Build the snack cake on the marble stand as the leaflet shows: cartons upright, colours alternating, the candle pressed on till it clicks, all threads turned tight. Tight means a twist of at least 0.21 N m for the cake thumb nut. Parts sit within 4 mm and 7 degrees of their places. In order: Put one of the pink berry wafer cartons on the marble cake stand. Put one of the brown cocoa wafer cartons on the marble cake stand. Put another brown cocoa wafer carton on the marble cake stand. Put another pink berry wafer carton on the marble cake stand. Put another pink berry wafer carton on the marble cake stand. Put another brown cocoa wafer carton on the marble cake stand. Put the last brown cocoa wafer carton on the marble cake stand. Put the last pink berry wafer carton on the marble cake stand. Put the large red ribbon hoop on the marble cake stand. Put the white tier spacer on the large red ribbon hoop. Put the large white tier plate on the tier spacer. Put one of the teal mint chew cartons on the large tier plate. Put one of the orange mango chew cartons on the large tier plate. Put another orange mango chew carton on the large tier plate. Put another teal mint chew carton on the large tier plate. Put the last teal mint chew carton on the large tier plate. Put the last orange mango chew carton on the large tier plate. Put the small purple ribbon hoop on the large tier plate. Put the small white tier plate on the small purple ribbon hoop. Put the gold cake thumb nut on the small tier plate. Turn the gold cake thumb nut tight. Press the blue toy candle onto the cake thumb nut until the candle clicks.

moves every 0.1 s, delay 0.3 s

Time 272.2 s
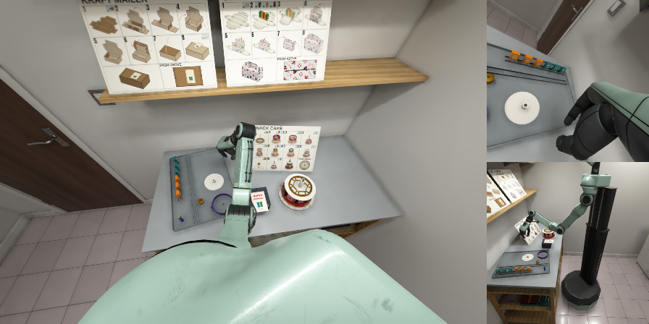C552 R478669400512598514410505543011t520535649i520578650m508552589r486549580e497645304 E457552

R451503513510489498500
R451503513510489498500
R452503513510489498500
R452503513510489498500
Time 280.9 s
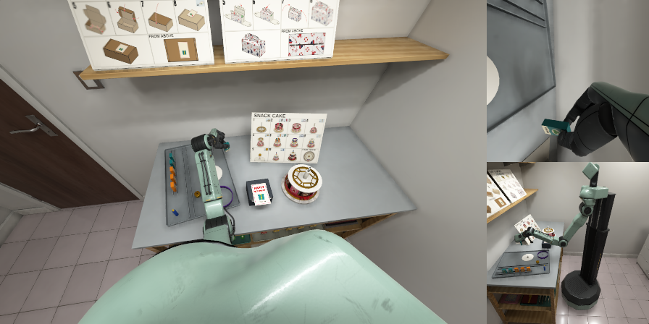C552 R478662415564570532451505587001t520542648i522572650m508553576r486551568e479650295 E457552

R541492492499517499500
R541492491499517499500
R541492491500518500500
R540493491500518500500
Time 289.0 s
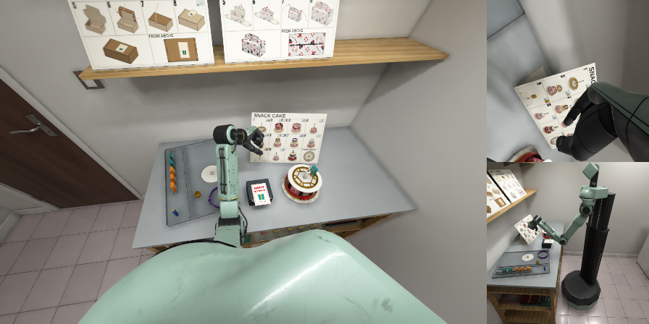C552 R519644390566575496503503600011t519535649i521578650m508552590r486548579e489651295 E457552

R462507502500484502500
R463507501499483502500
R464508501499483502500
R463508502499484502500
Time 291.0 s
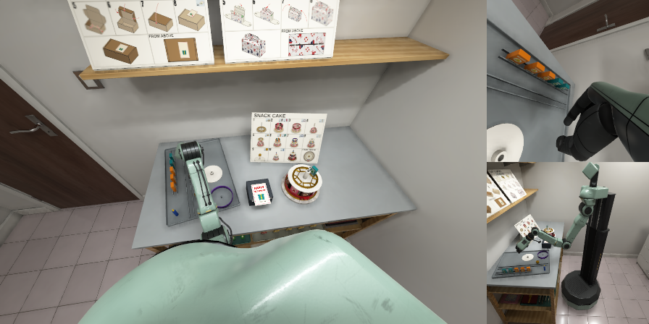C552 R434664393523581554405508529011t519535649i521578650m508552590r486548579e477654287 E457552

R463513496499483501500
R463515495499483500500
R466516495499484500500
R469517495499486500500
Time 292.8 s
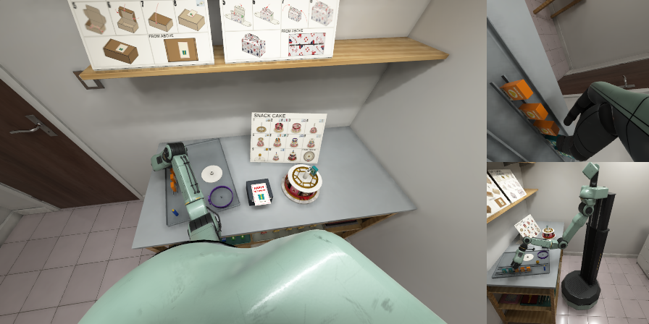C552 R398678389494583555403509476011t519534649i521578650m508552590r486548579e467647295 E457552

R500519499
R500513500
R500507499
hold
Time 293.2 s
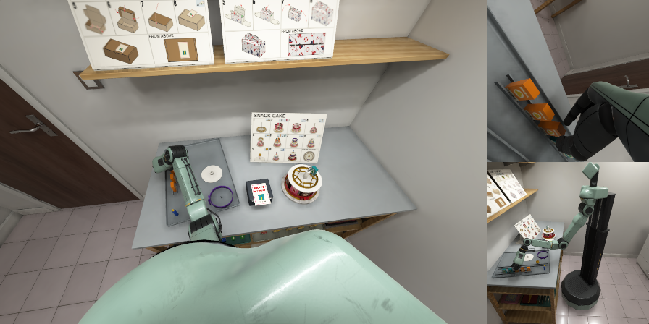C552 R398683388494583555403509476011t520535649i521578650m508552590r486548579e468648294 E457552

hold
R500500500
Rt500502500i500497500
Rt500505500i501494500
Ri501494500
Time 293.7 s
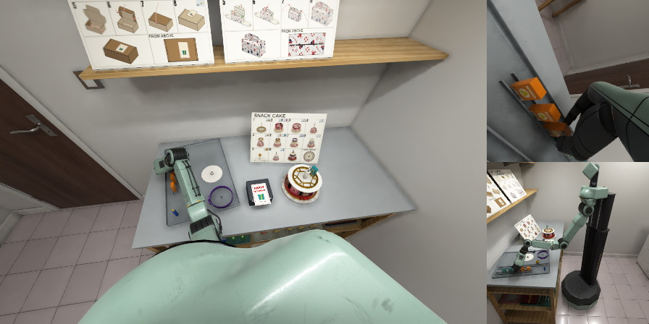C552 R398686388494583555403509476011t519535649i521578650m508552590r486548579e468648293 E457552

Rt500504500i501494500
Rt500504500
Rt500503499i500496498m500500499
Rt501506498i501492497m500500497r500500497
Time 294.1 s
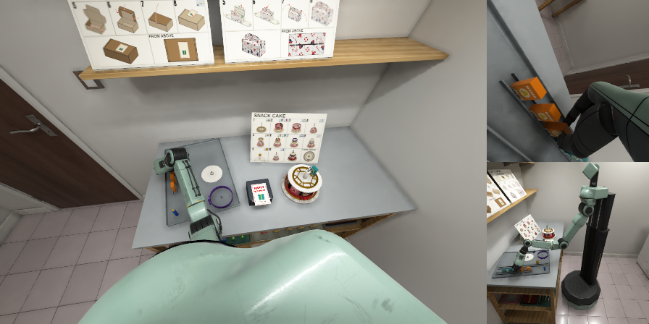C552 R398686388494583555403509476005t520538649i522572651m508552590r486548579e468648293 E457552

Rt501510497i502489496m500499496r500500496
R501498500i502490497m500500496
R507489500500502500500m500500496r500500497
R516480499500504500500i501490497m500500496r500500497
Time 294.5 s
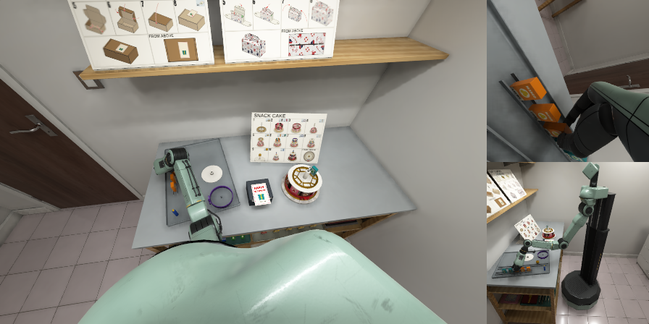C552 R398686388494583555403509476003t520539648i522570650m508552588r486549578e468648293 E457552

R530479498500509500500m500500496r500500497
R542483498500513500500m500500496r500501497
R548486498500515500500
R550487498500516500500m500500496r500501497
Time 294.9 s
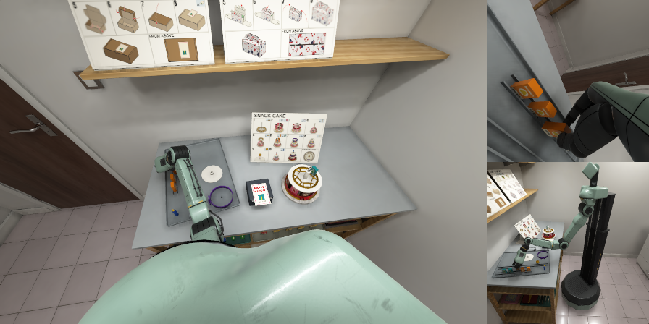C552 R403680388496583555402509480003t520540648i522570650m508552582r486549573e469649292 E457552

R550487498500516500500
R549487498500516499500m500501498r500501497
R550488498500516499500
R551488499500516500500
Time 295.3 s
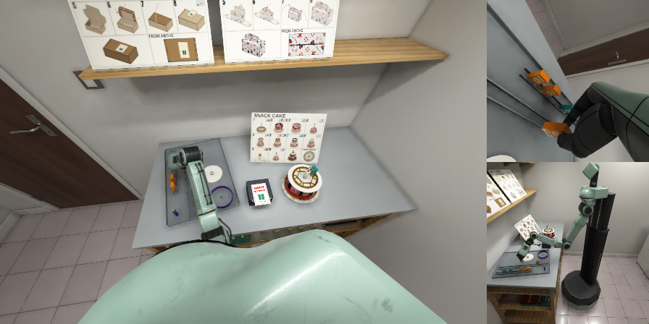C552 R425673387508583555400507503003t519540648i521570650m508552578r486550570e477654286 E457552

R550488499500516500500
R550489498499516499500
R550489498499516499500
R550489499500516499500
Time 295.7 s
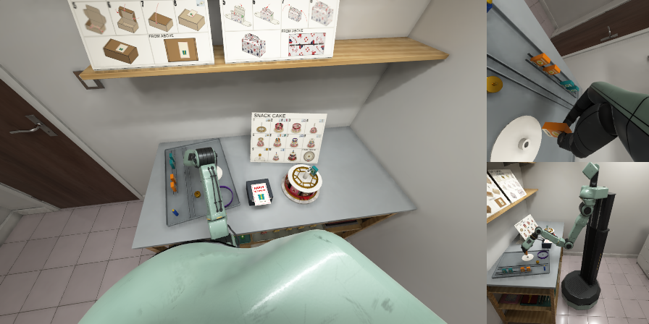C552 R447668386520583551404507527003t519540648i521570650m508553577r486551568e483657281 E457552

R551489499500516499500
R551488499500516499500
R551488499500516499500
R551489499500516500500
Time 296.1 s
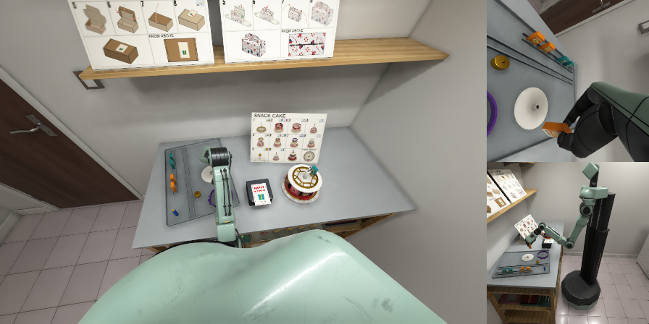C552 R470663385532584545413507548003t519540648i521570650m508553577r486551568e488659278 E457552

R551489499500516500500
R551489499500516499500
R551489499500516499500
R551490499500516499500
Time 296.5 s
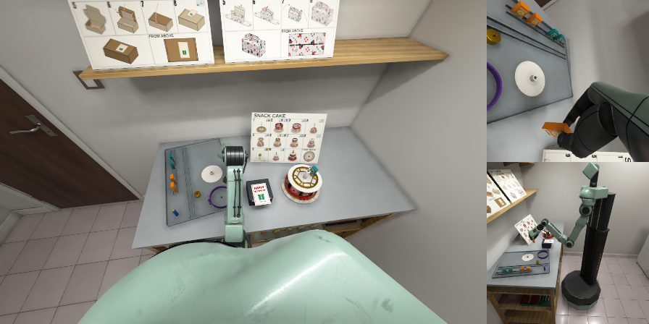C552 R493658384541584536427506568003t519540648i521570650m508553577r486551568e493659278 E457552

R551490499500516499500
R551490499500516499500
R551490499500516499500
R551490500500516500500
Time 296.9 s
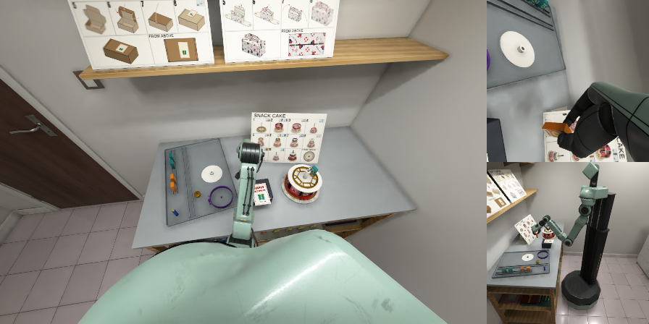C552 R516653383548584526445506583003t519540648i521570650m508553577r486551568e498657281 E457552

R551490499500516500500
R551491499500515499500
R551491499500515499500
R552492499500516499500
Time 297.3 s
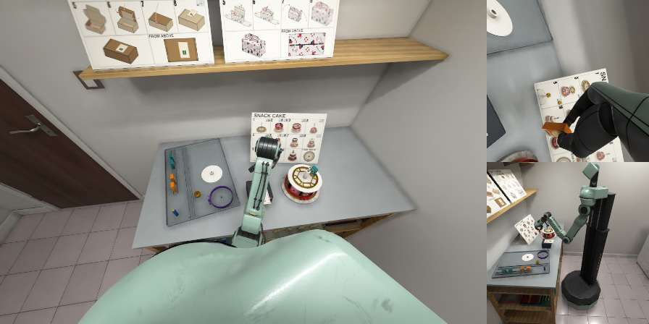C552 R539649382552584513467506594003t519540648i521570650m508553577r486551568e504655286 E457552

R551493499501515499500
R548494500501514499500
R542498500500513499500
R533501499500510499500
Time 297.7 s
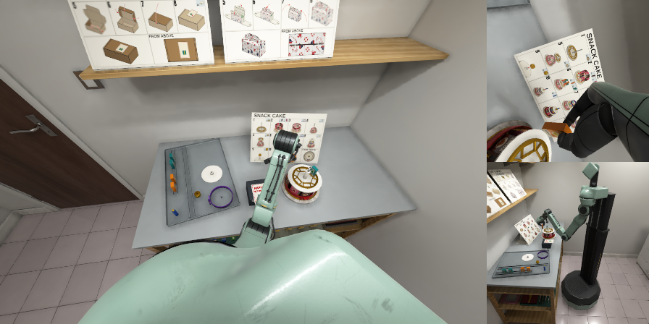C552 R562646381554584500490506599003t519540648i521570650m508553577r486551568e512651292 E457552

R518501500501506499500
R505501500
R499500500500500499500
hold
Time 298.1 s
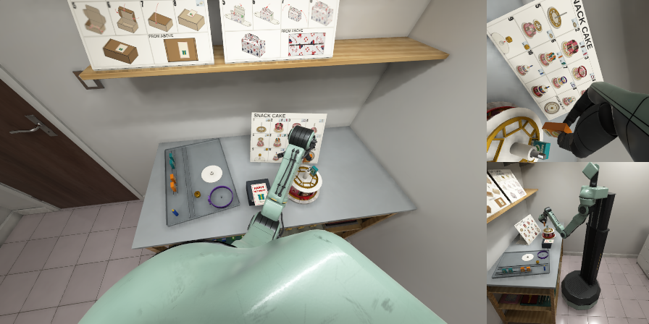C552 R579645380554584491508506600003t519540648i521570650m508553577r486551568e519647296 E457552

R499503500
R500517500500501500500
R500531500501502500500
R499531499
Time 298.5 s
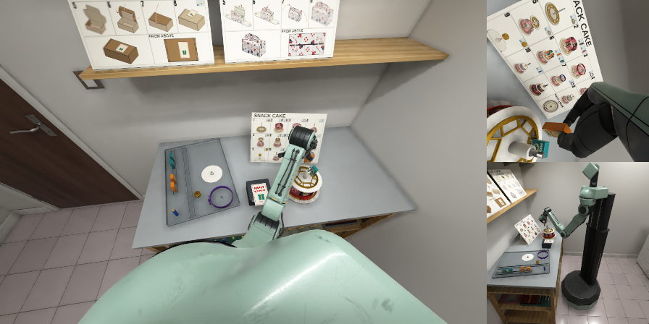C552 R580645380554584491508506599003t519540648i521570650m508553577r486551568e519646296 E457552

R499524499
R500518500
R500514500
R500506500
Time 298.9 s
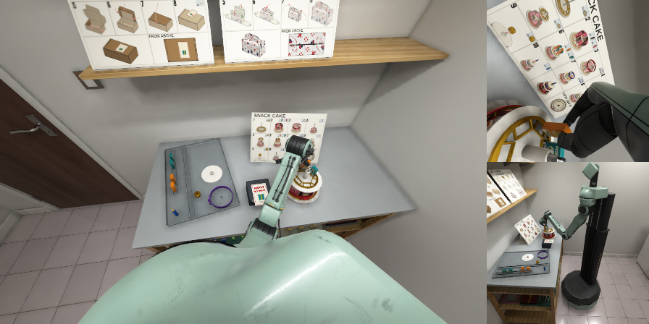C552 R579657380554584490510505599003t519540648i521570650m508553577r486551568e517650291 E457552

hold
hold
hold
hold
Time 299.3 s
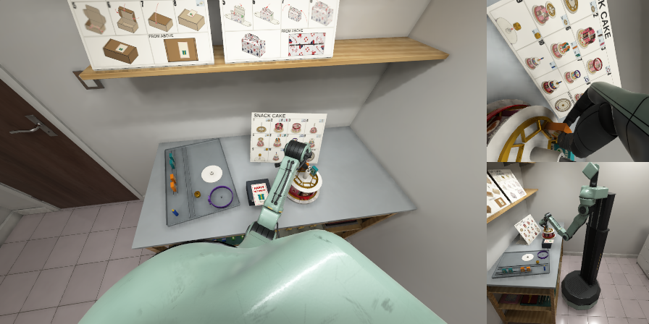C552 R579661380554584490510505599003t519540648i521570650m508553577r486551568e515651289 E457552

R500500499500501500500
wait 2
Rt502510497i501491497m500501499r500501500
hold
R500500500500499500500
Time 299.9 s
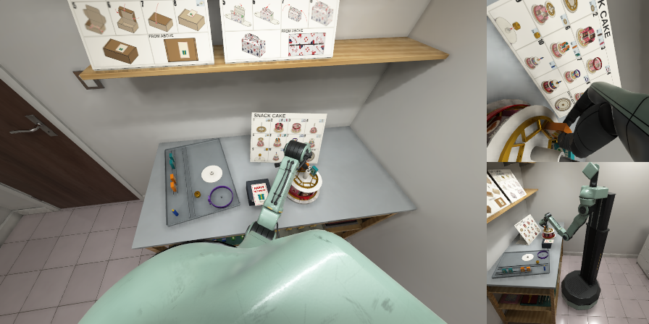C552 R579661380554584490511505599003t519540648i521570650m508553577r486551568e515651289 E457552

R498499499500496500500
R497499498500493500500
hold
hold
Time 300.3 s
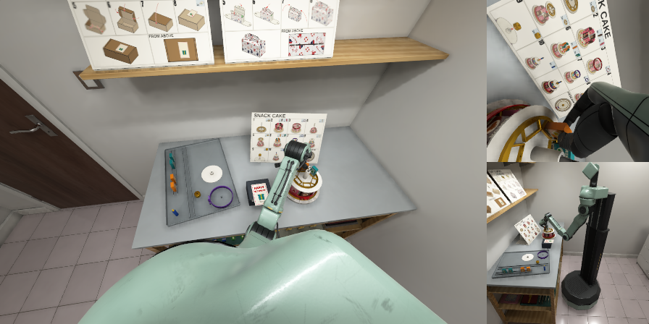C552 R579661380554584491510505599003t520540648i521570650m508554576r486552568e515652289 E457552

hold
Rt501505499i501495499
Rt500499500i500499500
Ri500501500
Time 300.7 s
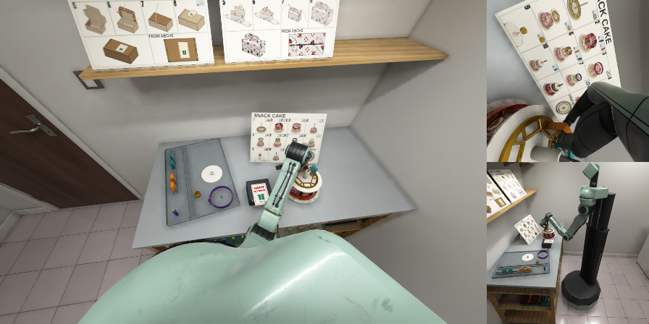C552 R579661380554584494504505600003t520540648i521571650m508554576r486552568e515652287 E457552

hold
Rt500499500i500501500
Ri500501500
Rt500497500i499503500
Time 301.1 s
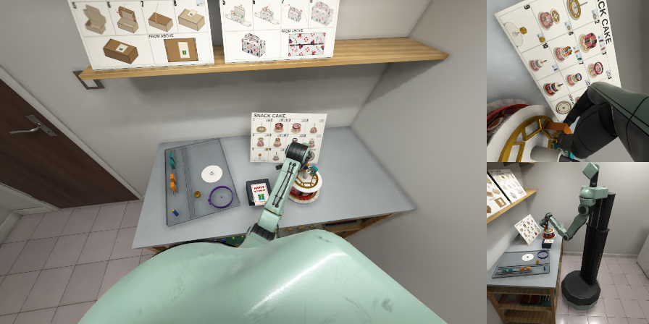C552 R579661380554584494504505600006t520538648i521572651m508554576r486552568e515652287 E457552

hold
Rt500499500i499503500m500500502r500498504
Rm500498508r500499506
Rm500499505r500499506
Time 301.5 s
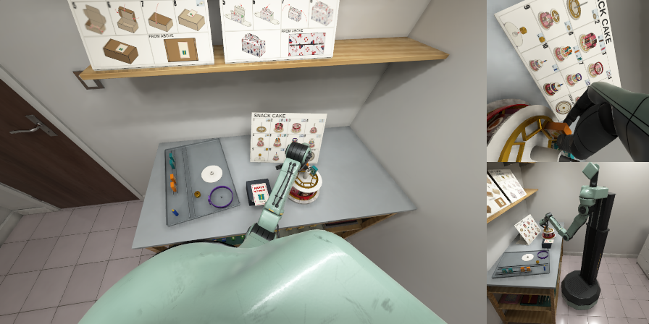C552 R579661380554584493504505600009t519536648i521574651m508554576r486552568e515652287 E457552

Rm500499508r500499507
Rm499501505
Rr500499504
Rm500500503
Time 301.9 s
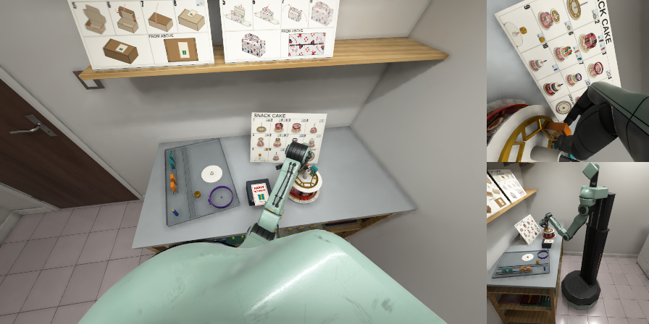C552 R579661380554584493504505600010t519536648i521577651m508553582r486550574e515652287 E457552

R497493500500499500500t500499500i500501499m500500502
R494482499500498500500m500500502
R481480497500494500500i500501500m500500502
R463490495501488499500t500499500
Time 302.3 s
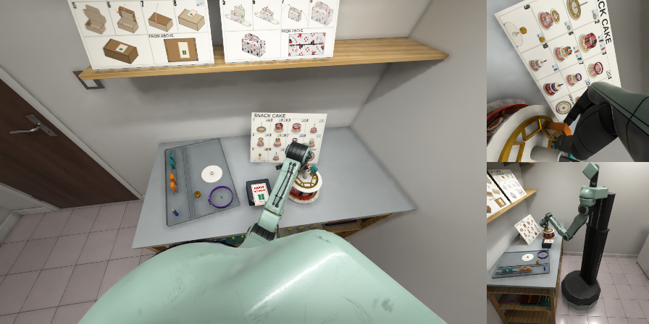C552 R579661380554584493504505600010t519536648i521577651m508553588r487549579e515652287 E457552

R450499494501484499500
R446503493501483499500
R446504493501482500500
R447505493501482500500
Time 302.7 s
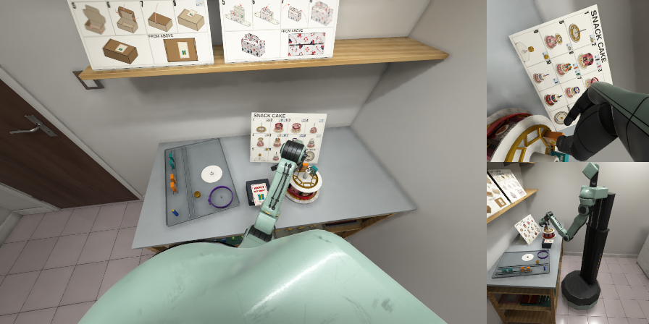C552 R567655378556583502491504600011t519535648i521578650m508553590r487548579e513653286 E457552

R448506493501482500500
R447506493501483500500
R447506493501483500500
R447506493501482501500
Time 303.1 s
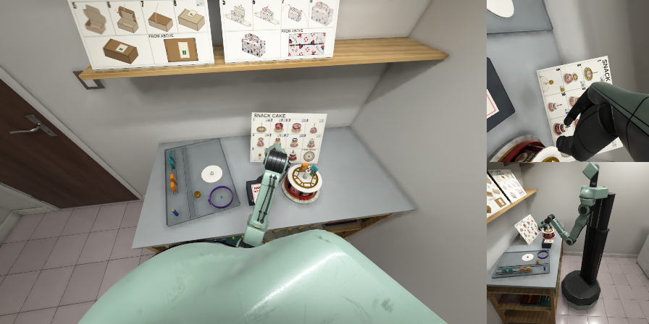C552 R543656376554582519464502593012t519534648i521578650m508553590r487548579e505658276 E457552

R447506493501482501500
R448506493502482501500
R448507493502482501500
R448507494501482501500
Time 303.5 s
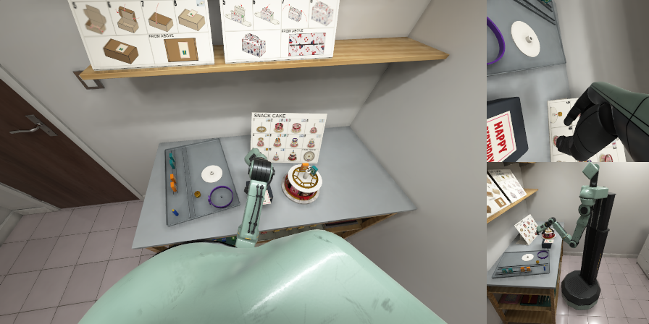C552 R520659374548581534441501581012t519534648i521578650m508553590r487548579e498662267 E457552

R447507494501482501500
R447508494501482501500
R448507494501482501500
R449507494501482502500
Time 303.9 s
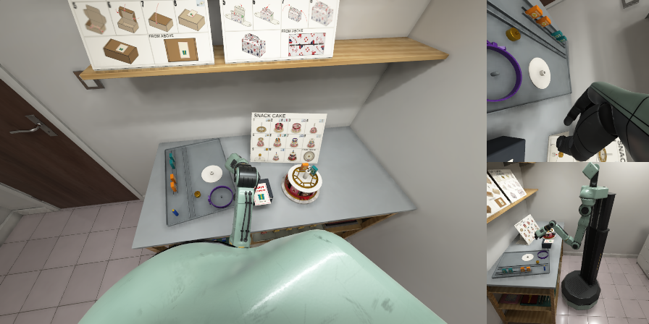C552 R496661371537580547422499562012t519534648i521578650m508553590r487548579e495663260 E457552

R448508494501481502500
R448509494501481502500
R449508494502482502500
R449508495502482502500
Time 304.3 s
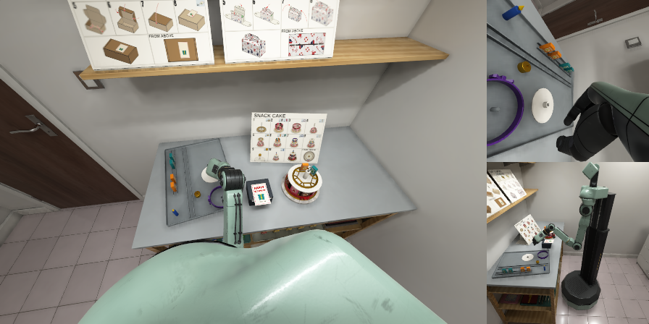C552 R473664369522579557408498539012t519534648i521578650m508553590r487548579e493664257 E457552

R449509495501482502500
R449509495501482502500
R449509495501482502500
R448509495501482502500
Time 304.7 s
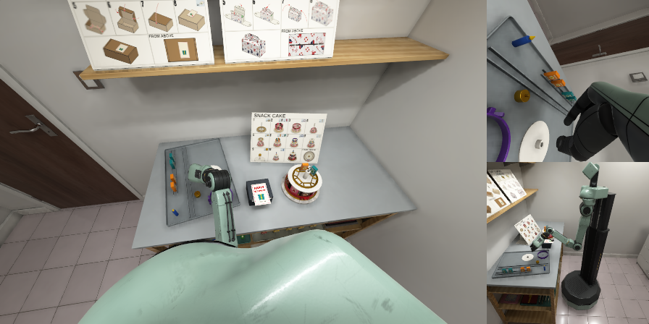C552 R450668367505578562401496513012t519534648i521578650m508553590r487549579e491663257 E457552

R449511495500482502500
R451511495500482502500
R456512496501484502500
R463513497501487502500
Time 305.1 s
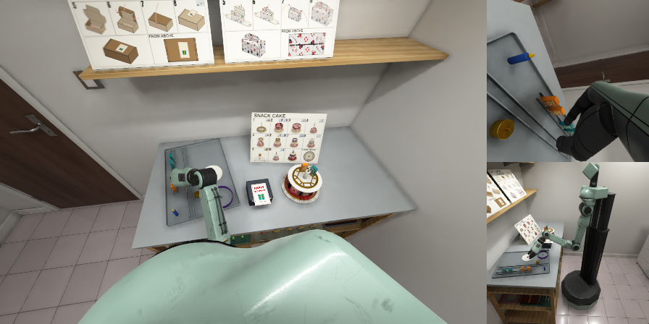C552 R426672364487577562401494487012t519534648i521578650m508553590r487549579e488663262 E457552

R475511497500491502500
R489505499
hold
hold
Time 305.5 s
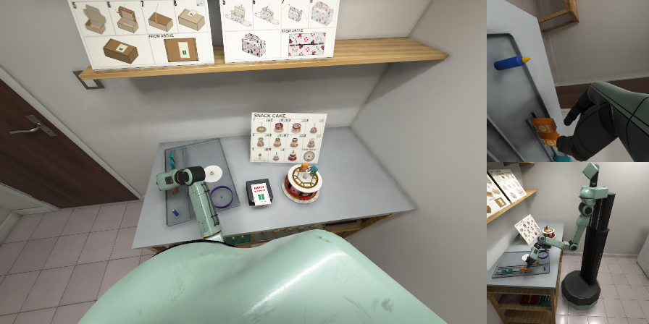C552 R408677363473576559406493466012t519534648i521578650m508553590r487549579e483661268 E457552

hold
R500501500
hold
R500501501
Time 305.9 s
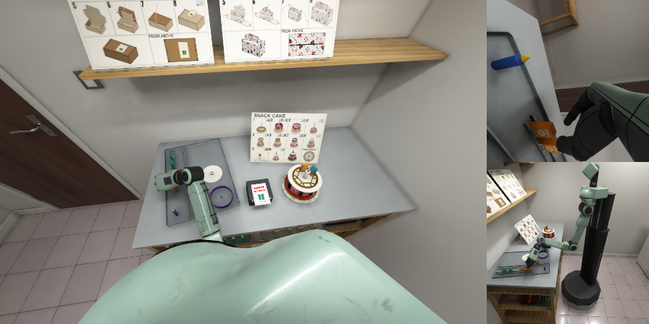C552 R406678363471576558407492464012t519534648i521578650m508553590r487549579e482661269 E457552

hold
hold
hold
R500510499500499499500
